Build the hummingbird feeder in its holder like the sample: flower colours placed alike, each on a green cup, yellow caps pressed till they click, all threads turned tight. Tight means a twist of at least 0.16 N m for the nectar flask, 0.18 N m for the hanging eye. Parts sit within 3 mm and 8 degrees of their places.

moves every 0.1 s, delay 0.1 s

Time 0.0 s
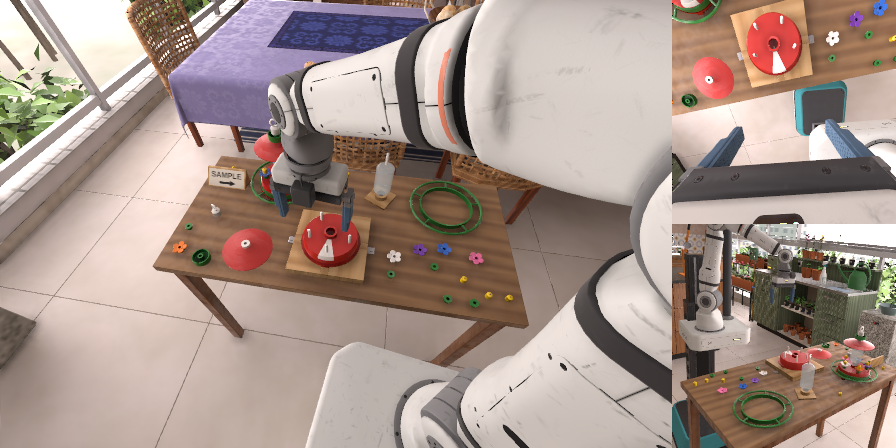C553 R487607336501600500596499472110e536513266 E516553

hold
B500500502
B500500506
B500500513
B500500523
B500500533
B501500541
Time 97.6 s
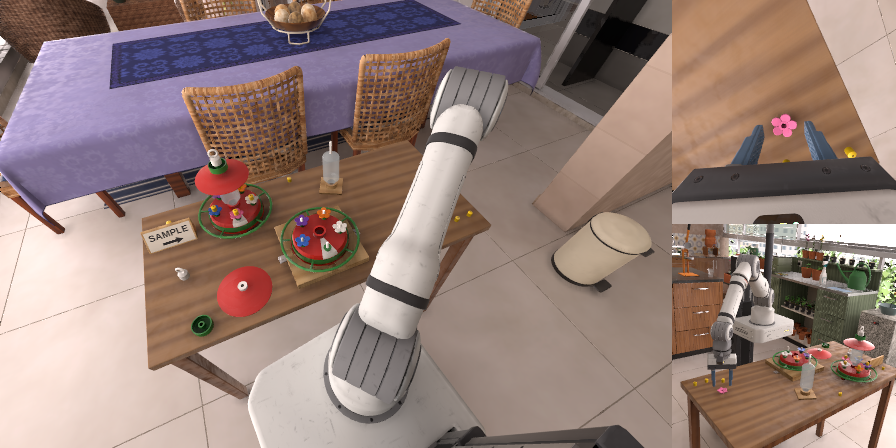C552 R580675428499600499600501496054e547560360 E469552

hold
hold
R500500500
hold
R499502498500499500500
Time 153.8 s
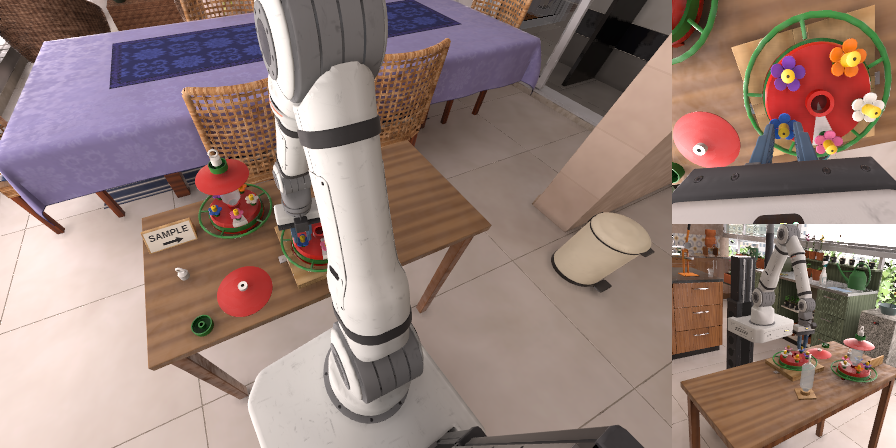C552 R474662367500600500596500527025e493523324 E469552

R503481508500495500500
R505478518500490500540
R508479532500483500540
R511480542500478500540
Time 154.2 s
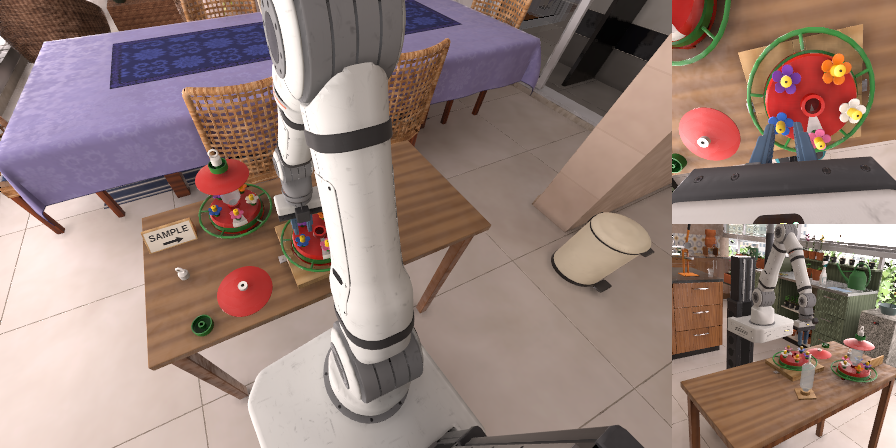C552 R475655371500600500594500534025e496521320 E469552

R513481547500475500540
R513482549501474500536
R513482549501474500500
R513482549500474499500
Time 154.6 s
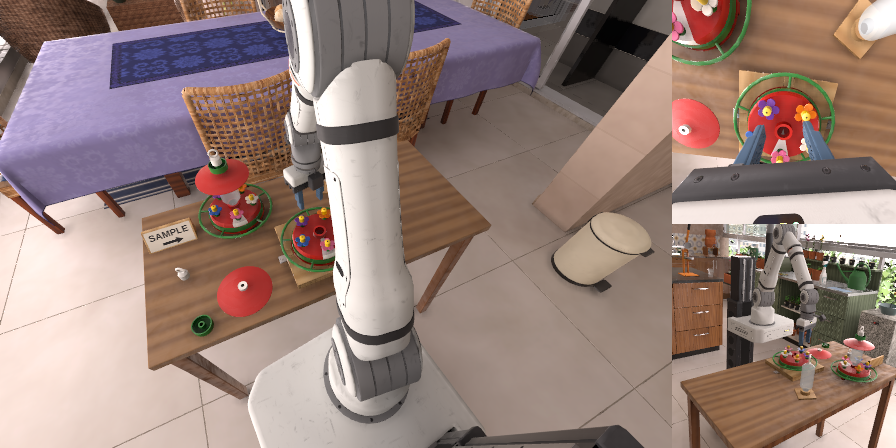C552 R480646392500600500574500568059e499524327 E469552

R513481549500474499500
R513482549501474500500
R513482549501474500500
R513482548501474500500
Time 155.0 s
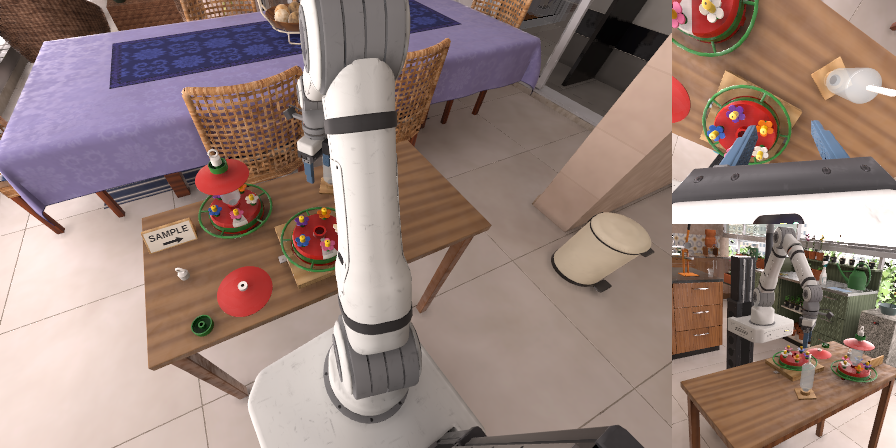C552 R485639410500600499547501588072e501528335 E469552

R512485549501473500500
R513490548501474500500
R511495543501477499500
R509499536501481499500
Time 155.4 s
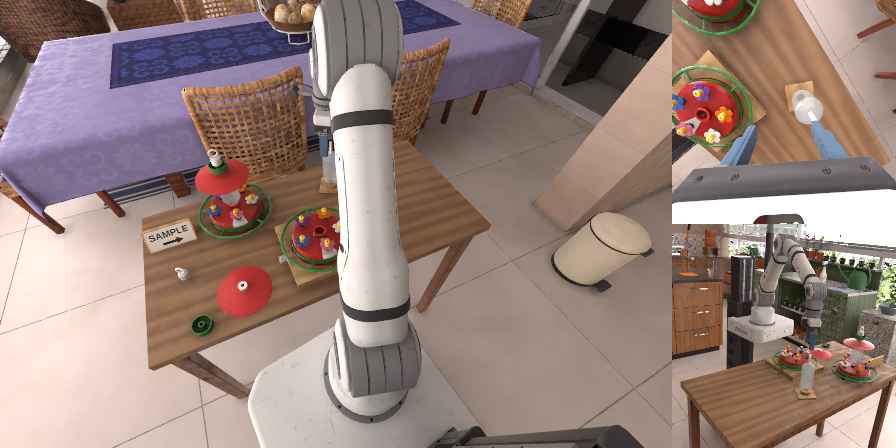C552 R490633431500600499510501599072e502536347 E469552

R506500524500487500500
R504500515500492500500
R502499507
R501499501501499500500
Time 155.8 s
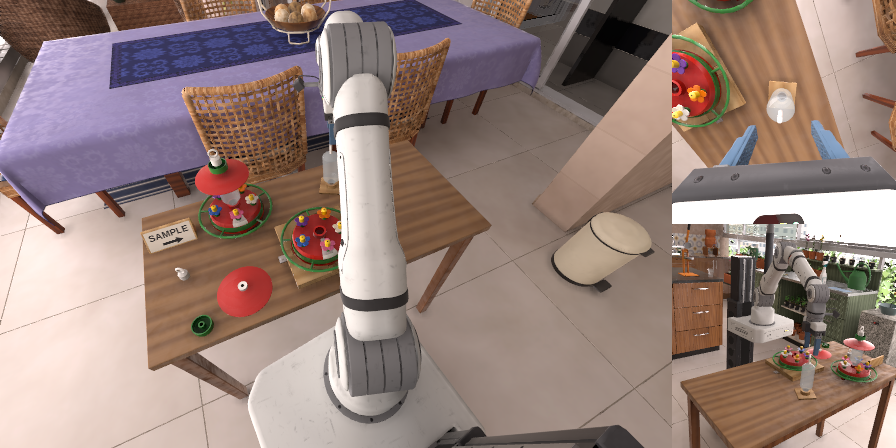C552 R493632443500600499489501599072e503544355 E469552

hold
R500500500
R499503500
R498514497
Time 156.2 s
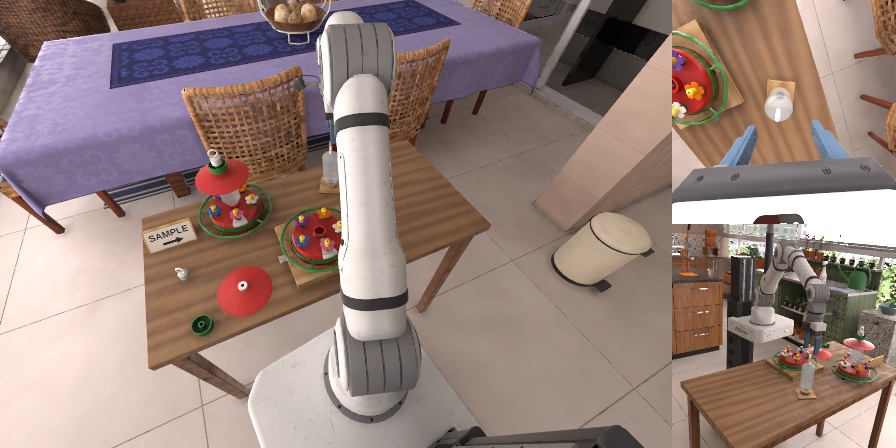C552 R493632443500600500488500599072e503544355 E469552

R498526493
R498533493
R499533495
R499530498
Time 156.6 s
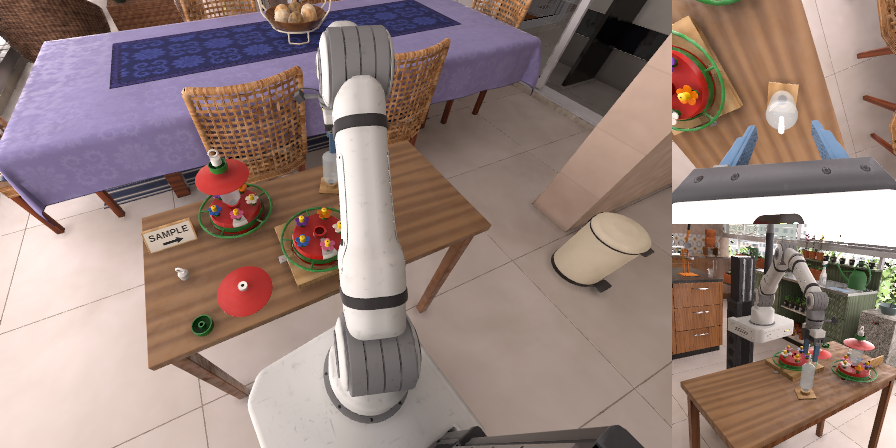C552 R493643441500600500488500599072e502546357 E469552

R500526499
R500522500
R500518500
R500513500
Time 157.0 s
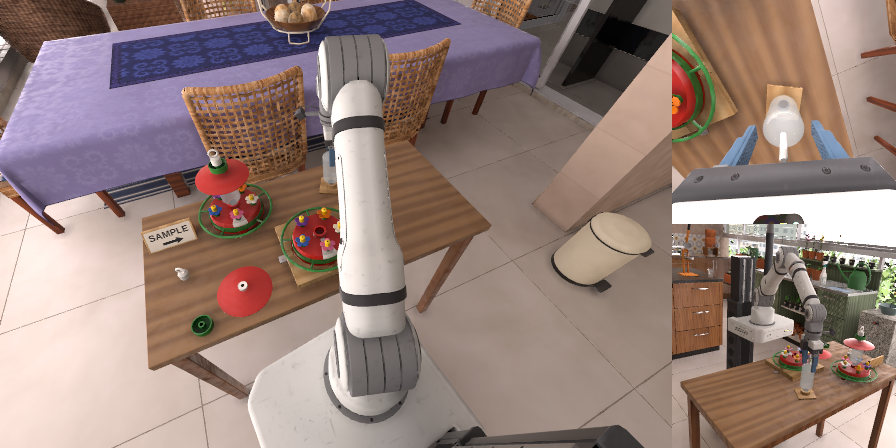C552 R492653440500600500488500599072e502549359 E469552

R500508500500500500460
R501504499500501500460
R500501500500501500460
R500500500500500500460
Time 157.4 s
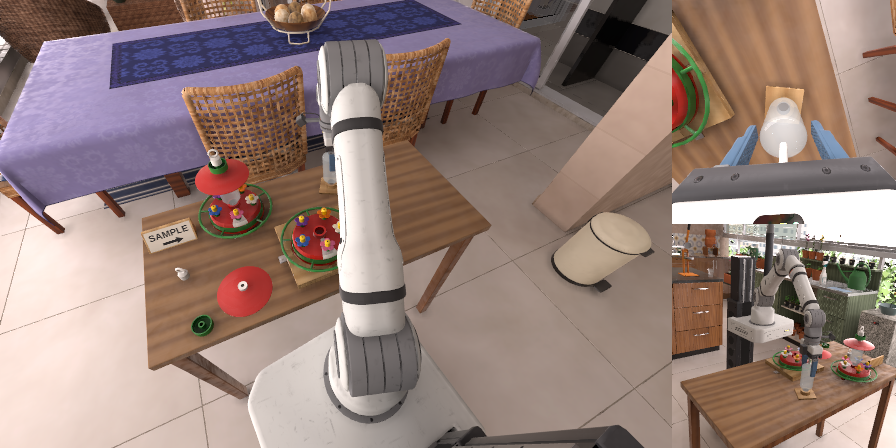C552 R492657440500600500489500599067e502550361 E469552

R500500500500499500460
R500500499500500500490
R500499499500500500490
R500493500500500500490
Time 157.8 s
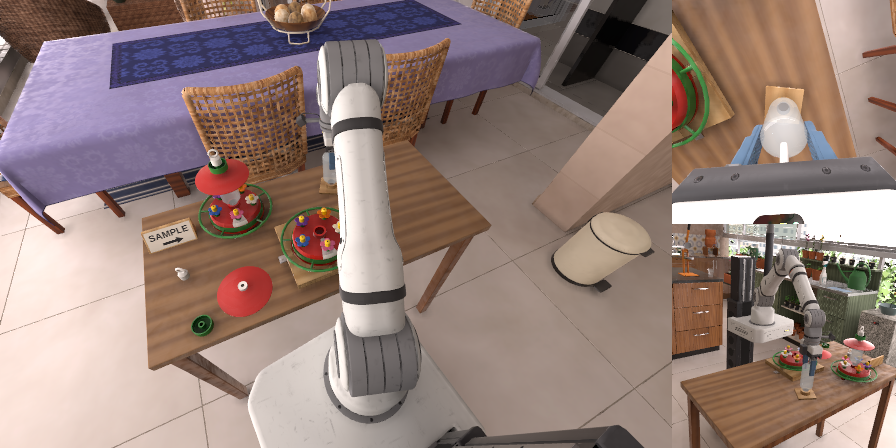C552 R492657440500600500489500599054e502550361 E469552

R500484499500499500500
R499476493500495500500
R498471485500490500500
R497471472500481500500
